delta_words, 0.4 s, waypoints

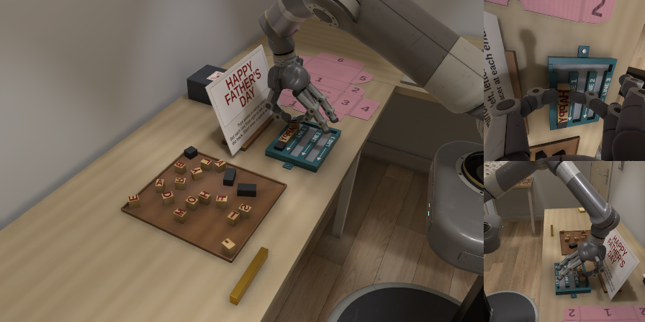R 151 650 989, 21 97 -11, 85 -24 -48, 16, tips 0 -22 158, 30 105 171, 0 18 160, -30 105 171. Camera 697, 0 63 78, 100 0 0

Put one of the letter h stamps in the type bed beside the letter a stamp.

R right 1 down 3 near 1 tipaway 3 tipleft 5 close 14t500503498i500500500m500496498r500500500
